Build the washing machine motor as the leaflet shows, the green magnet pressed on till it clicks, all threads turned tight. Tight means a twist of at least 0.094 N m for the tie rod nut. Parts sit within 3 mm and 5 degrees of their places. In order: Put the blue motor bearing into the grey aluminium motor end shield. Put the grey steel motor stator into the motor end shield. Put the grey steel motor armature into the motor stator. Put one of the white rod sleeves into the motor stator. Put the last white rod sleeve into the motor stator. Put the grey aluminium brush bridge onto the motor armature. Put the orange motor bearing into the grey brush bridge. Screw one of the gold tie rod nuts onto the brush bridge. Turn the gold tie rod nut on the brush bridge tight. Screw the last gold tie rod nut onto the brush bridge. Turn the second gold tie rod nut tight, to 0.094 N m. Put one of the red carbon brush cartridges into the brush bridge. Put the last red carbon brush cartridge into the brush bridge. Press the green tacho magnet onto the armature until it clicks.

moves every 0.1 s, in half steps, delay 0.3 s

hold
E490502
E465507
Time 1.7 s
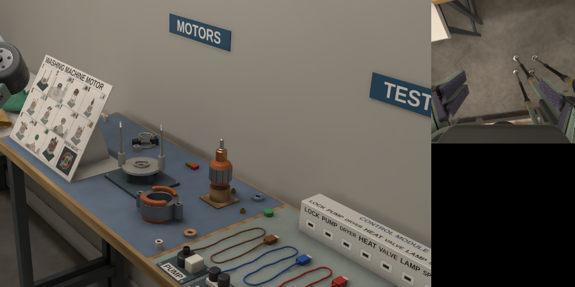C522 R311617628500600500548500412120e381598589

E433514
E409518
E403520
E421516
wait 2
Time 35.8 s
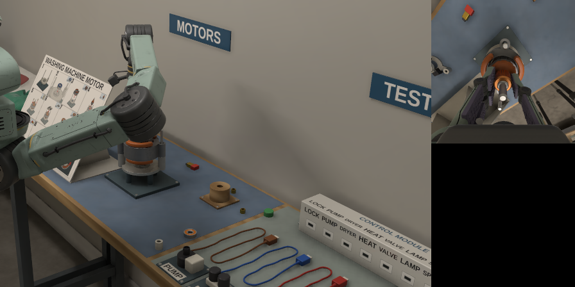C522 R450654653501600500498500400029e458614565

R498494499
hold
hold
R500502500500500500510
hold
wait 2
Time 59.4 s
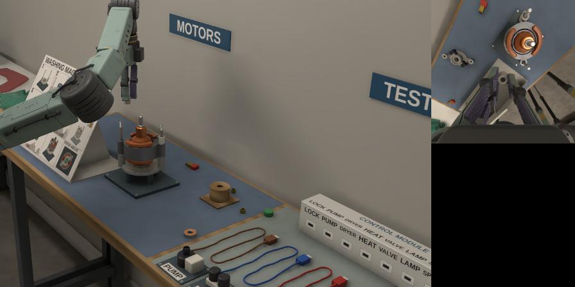C522 R438636664500600501486501401016e424613580

R497520494499484502500e488494485
R498508499
hold
hold
R502510501
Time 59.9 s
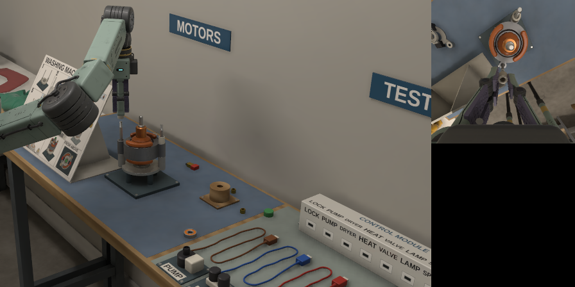C522 R436642654500600500515500401016e420614572

R502518501
R502522501
R500518500
R500510500501502498500
hold
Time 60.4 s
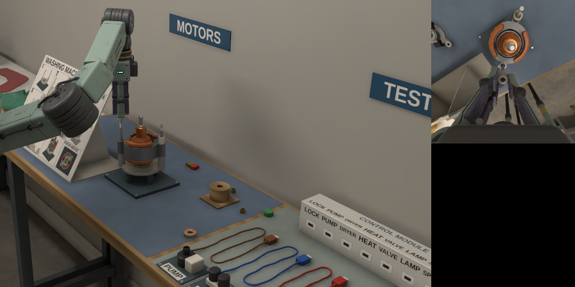C522 R436645655500600500515500401016e421616571

R500500500500500500500
hold
R500502500
R500518500
R500536500
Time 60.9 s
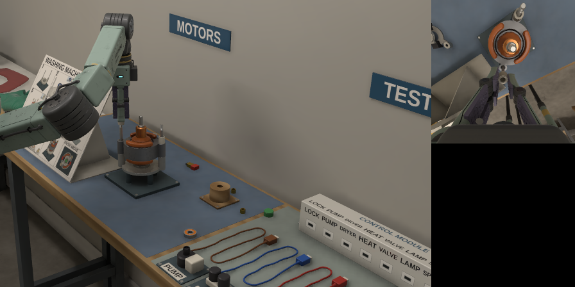C522 R436647655500600500515500401016e421617571

R500548500
R501548498
R501538498
R500526500
R500512500
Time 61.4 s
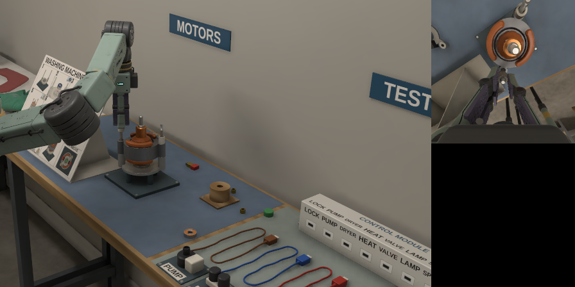C522 R436654655500600500515500401016e422621569

hold
hold
R500504500500500500510
hold
hold
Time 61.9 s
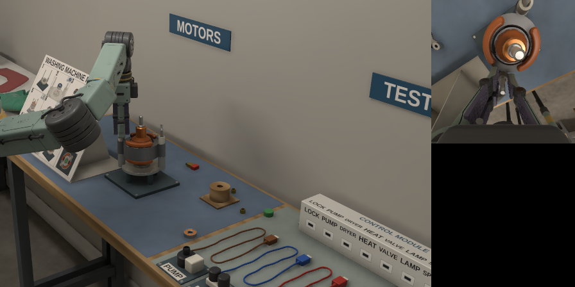C522 R436659655500600500515500401015e423623569

hold
R500498500
hold
hold
hold
R502482501500502500532
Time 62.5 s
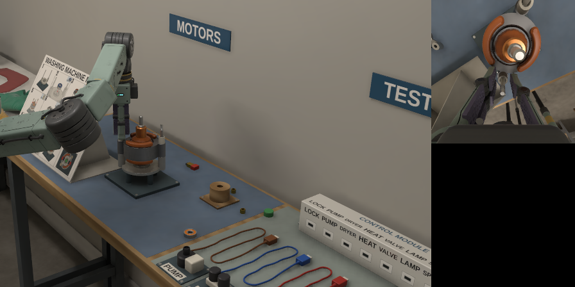C522 R436659655500600500515500401026e423623569

R505464503500506500500
R518446517500516500500e497460523
R532442533500522500500e503452542
R534458561500518500500
R527486582500510500500
R519510601500502500500
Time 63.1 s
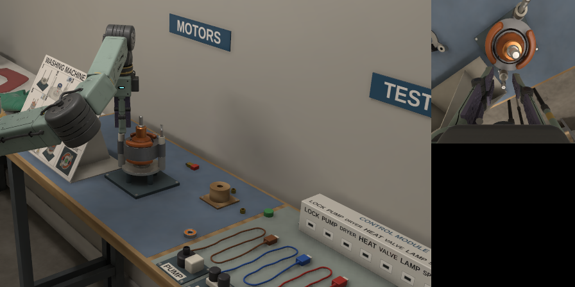C522 R439651657500600500507500400042e422616574

R511526612501496498500
R505538614501488498500
R503546610501484498500
R506556605501482498500
R508566599501478498500
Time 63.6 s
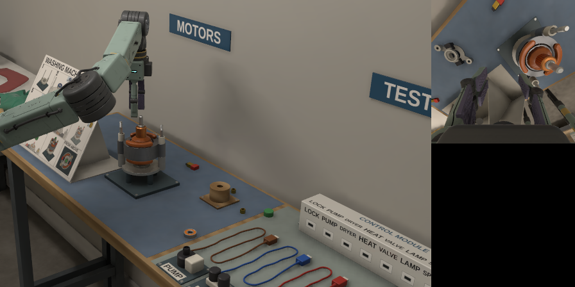C522 R444650681500600500503500400058e430614597

R507572599503476499500
R505570593502476501500
R505564580501478498500
R506558566501480498500
R503546545503484499500
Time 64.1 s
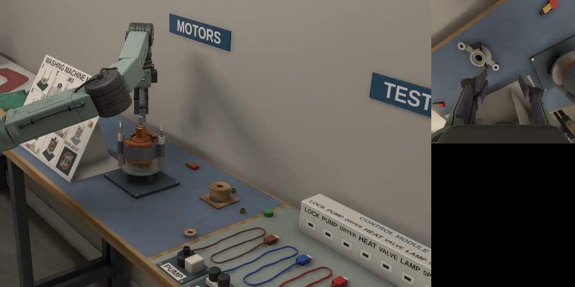C522 R445666708499600500521500402058e435622622

R502534526503488499500
R502520510
hold
hold
hold
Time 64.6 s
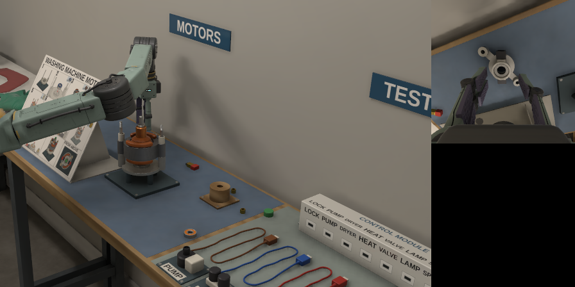C522 R446678720500600500535500406058e436628631

R500512500500498500500
R497526501
R497534501
R500532500
R500526500
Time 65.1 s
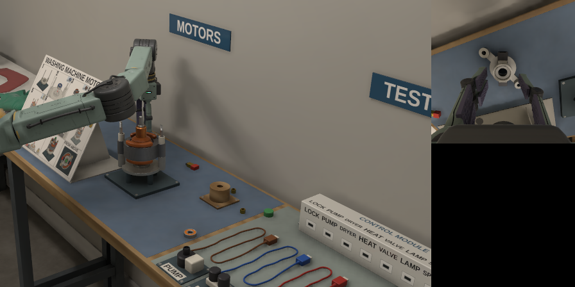C522 R446680721500600500536500407058e436630631

R500518500
hold
hold
R500500500
hold
